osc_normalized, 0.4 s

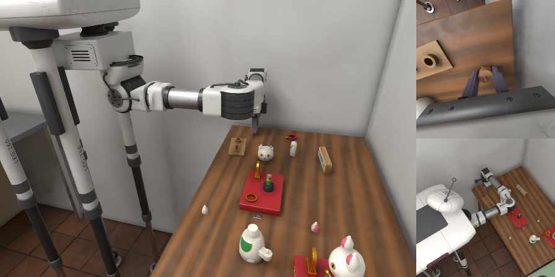R 632 302 26, 0 1 -100, 8 100 1, 30. Base. Camera 677 -744 531, -21 86 -47, 98 21 -4

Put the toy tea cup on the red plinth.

[0.001, -0.007, 0.036, 0.000, 0.000, 0.000, 0.77, 0.000, 0.000, 0.000]
